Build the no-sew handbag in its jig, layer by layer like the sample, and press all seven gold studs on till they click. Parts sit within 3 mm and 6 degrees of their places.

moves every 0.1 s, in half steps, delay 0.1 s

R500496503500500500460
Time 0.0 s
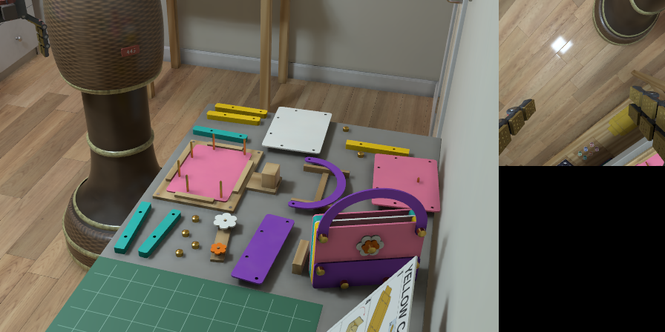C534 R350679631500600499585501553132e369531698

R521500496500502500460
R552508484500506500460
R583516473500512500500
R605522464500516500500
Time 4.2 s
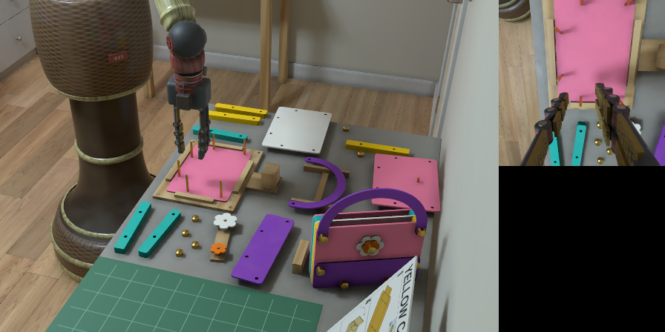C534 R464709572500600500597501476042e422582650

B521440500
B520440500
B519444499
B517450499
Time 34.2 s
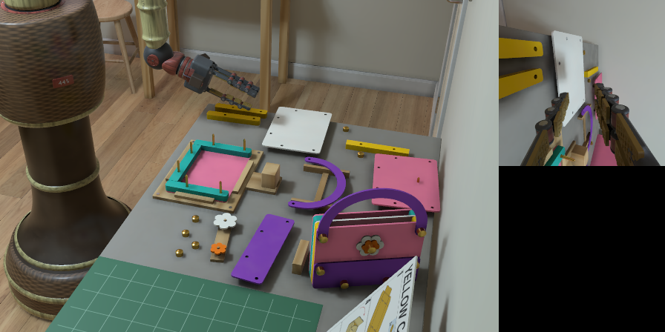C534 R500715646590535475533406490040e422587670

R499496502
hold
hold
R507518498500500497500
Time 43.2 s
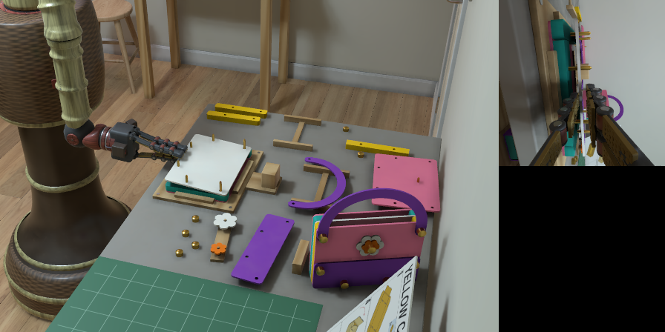C534 R454728594596507472507400498014e383619622

R477494508
R476494509499500502500
R478496509
R484496505
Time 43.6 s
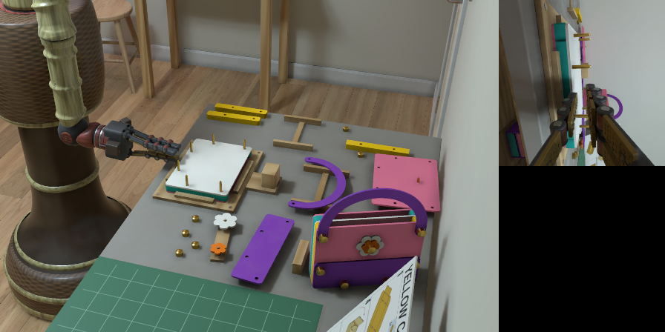C534 R449727595596507471507400498014e380618621

R490496503
R494496501
hold
hold
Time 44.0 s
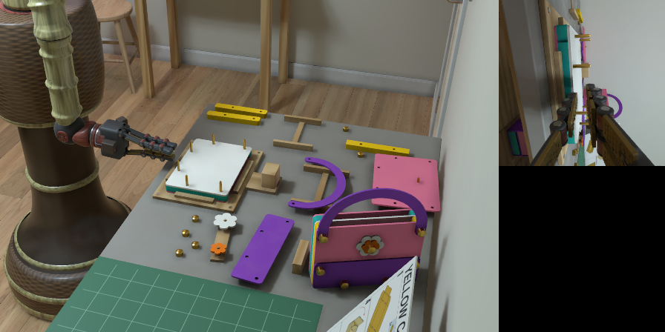C534 R447727596596508471507400498014e378617621

hold
R498468486500502500528
R498440466500506500500
R493422437500516500500
R484422415500524500500
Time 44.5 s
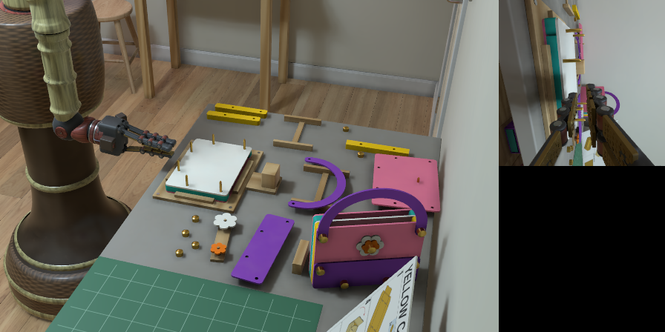C534 R447721592595508469507400498014e378612621

R476424399500530500500
R468434393500534500500
R457444390499538502500
R449456394496538509500
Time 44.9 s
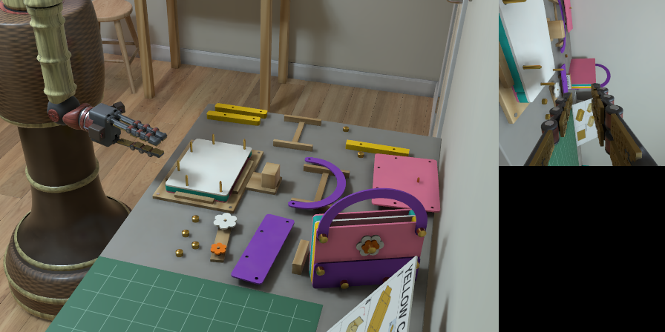C534 R442706571586508450507400496034e376597621

R445486411491534528500
R442518431487526548500
R440540450485516564500
R439552461489510572500
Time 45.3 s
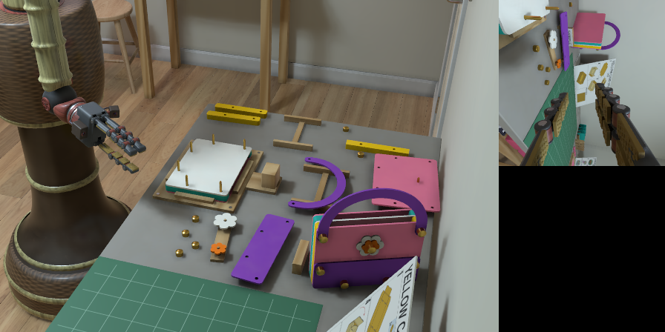C534 R431703552570519431526403499042e374588622

R436556475493504575500
R436554485498498576500
R437550497502490574500
R440548510506484572500
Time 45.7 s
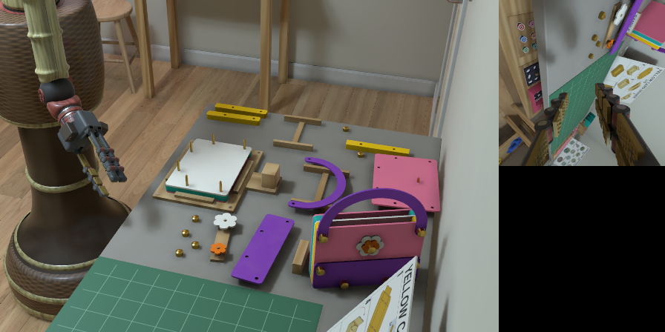C534 R418714544549546427571430504042e373582623

R444540518509478567500
R448534526515472564500
R452530537517466560500
R459522542519460557500
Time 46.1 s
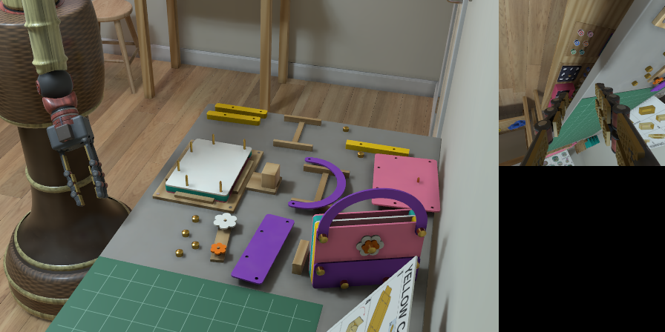C534 R406724548531571437595473515042e372576624

R462514547521454551500
R467508550525448546500
R468502556528446543500
R471494556527444538500
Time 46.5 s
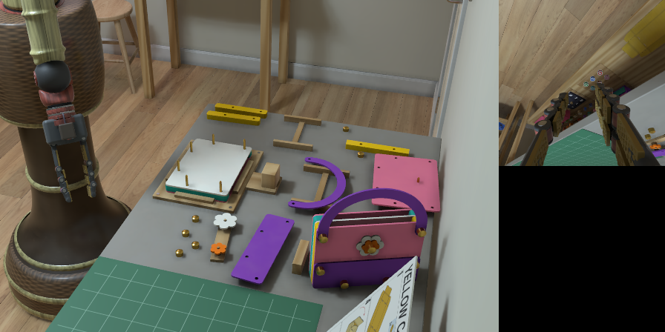C534 R398728557517589457589505546042e372570624

R472486557529442532500
R472480554530442527500
R477474550529444522500
R477468548527448518500
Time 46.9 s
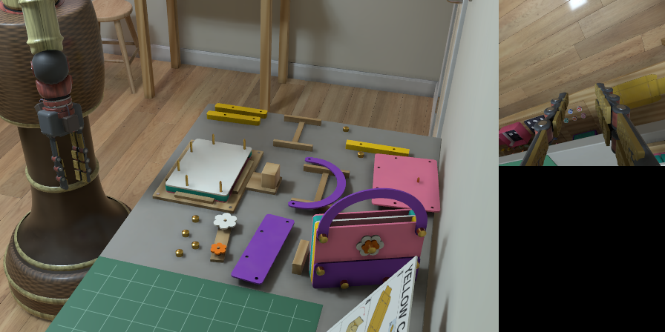C534 R392726569507598481559511580042e371563624

R485468536523460512500
R492476527518474506500
R499488514509486502500
R499496504
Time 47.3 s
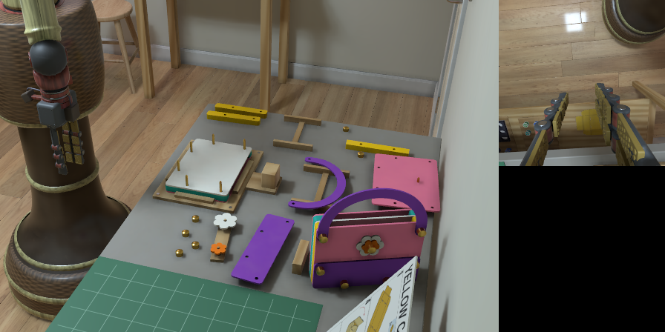C534 R389720577500600499532501595042e371559625

R499498502
hold
hold
B499506500
B499518500
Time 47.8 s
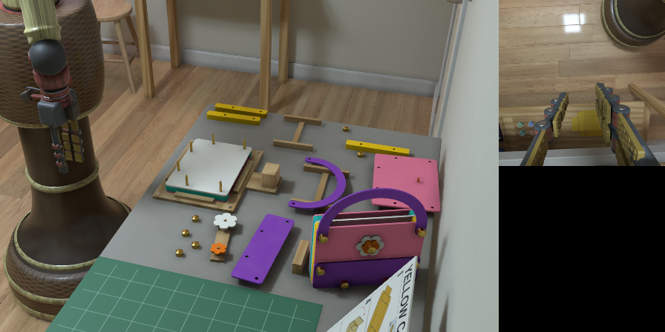C534 R389720577500600500530500595042e371559625

B498531500
B497542500
B496550500
R500496503500500500500 B495554500
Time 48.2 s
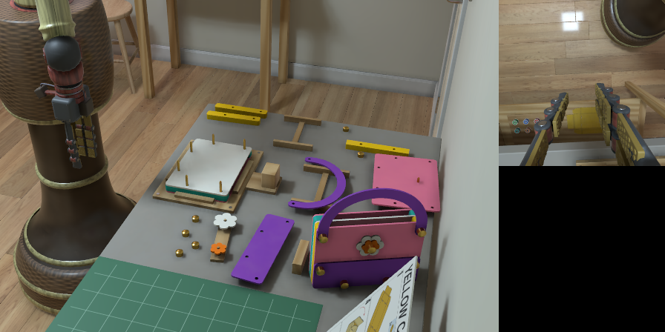C534 R398720584501600500530500595042e381559633

B495554500
B496550500
B497543500
B498533500
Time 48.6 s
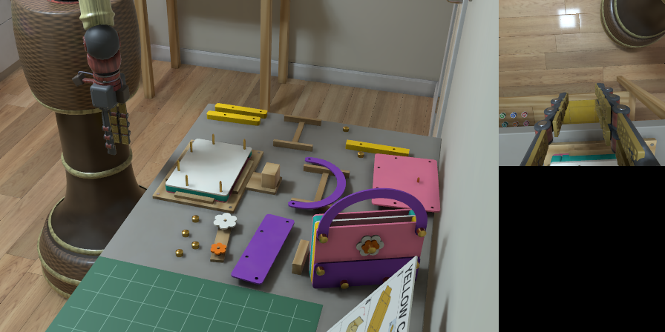C534 R417720599500600500530500595042e399559646

B498521500
B499510500
B500510500
B501522500
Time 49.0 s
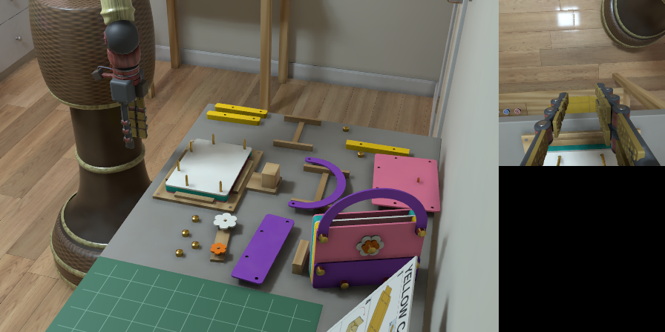C534 R425720605500600500530500595042e407559652

B502537500
B503548500
B503555500
B503558500
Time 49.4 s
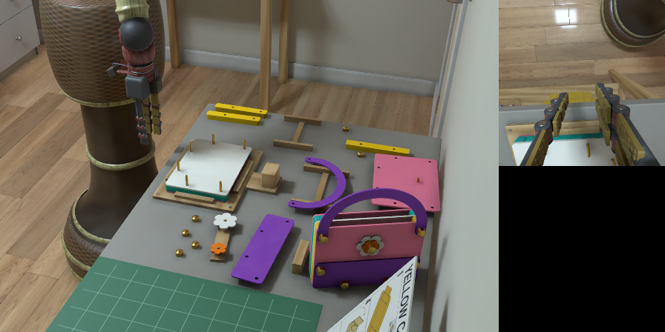C534 R437720611501600501530499595042e420559659

B503555501
B502548501
B501538500
B501525500
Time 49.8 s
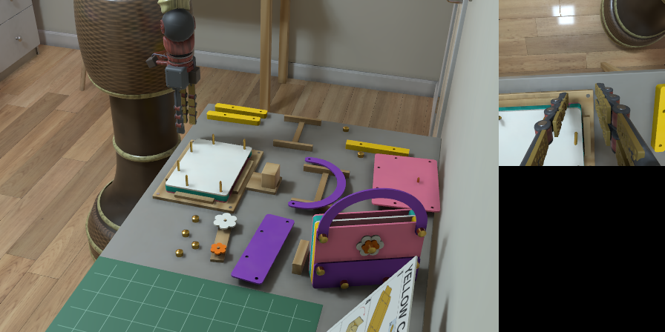C534 R459720623500600500530500595042e440559671

B501512500
B502510500
B505519500
B509534500
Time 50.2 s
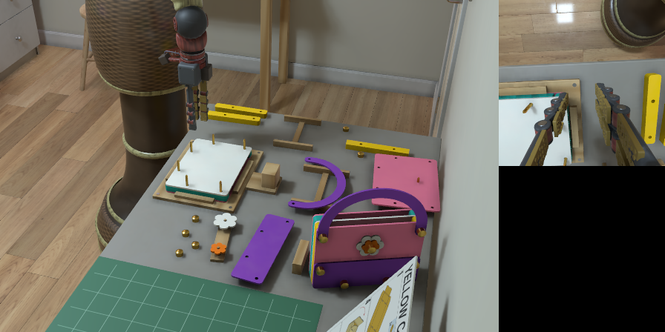C534 R465720626501600500530499595042e447559674

B512546500
B514553501
B515556501
B515554500
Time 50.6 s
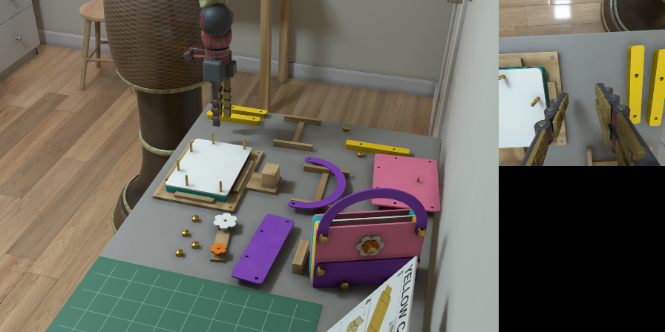C534 R484720633501600500530500596042e466559680

B513548500
B510538500
B506525500
B503511500
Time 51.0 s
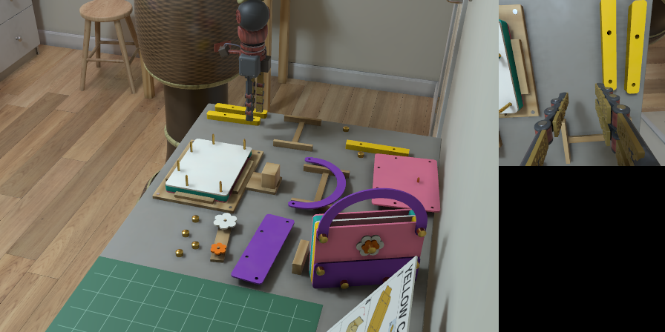C534 R505720639500600500530500596042e486559686

B504507501
B511514501
B518525500
B525535500
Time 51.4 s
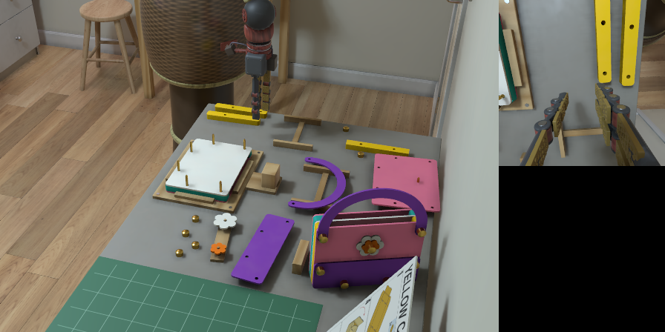C534 R508720639501600500530499596042e492559687

B529541500
B532544500
B531543501
B529540501
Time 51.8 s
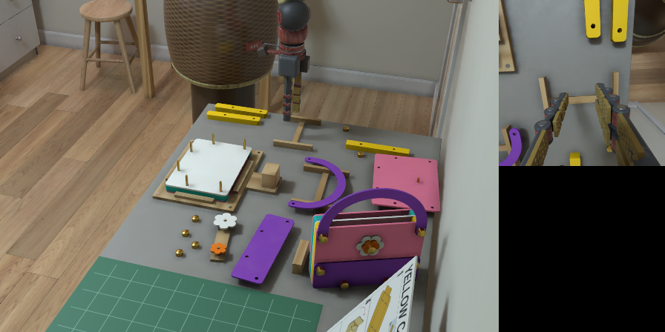C534 R532720638500600500529500596042e513559686

B525534500
B519526500
B511515501
B504506500
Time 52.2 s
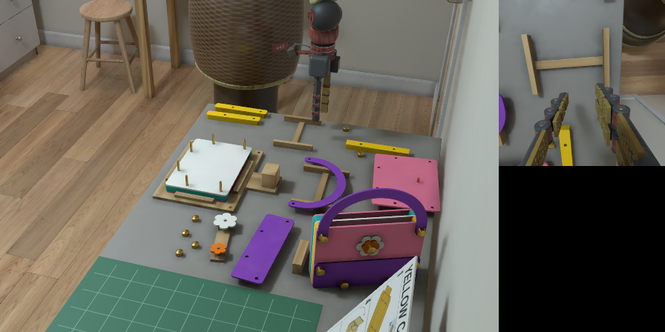C534 R550720637500600500529500596042e531559685

B504502500
B510504500
B517508500
B523512500
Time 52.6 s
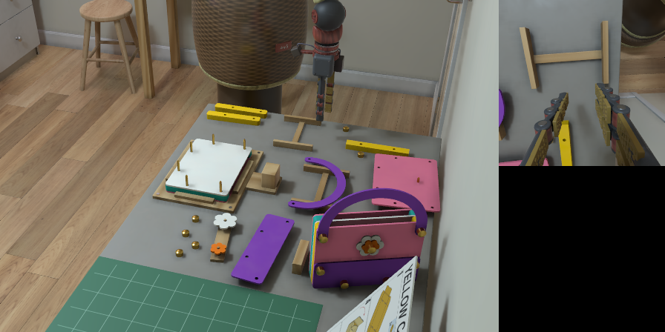C534 R552720637501600500529500596042e535559684

B527514500
B531516500
B533517500
R496494505500500500500 B535518500
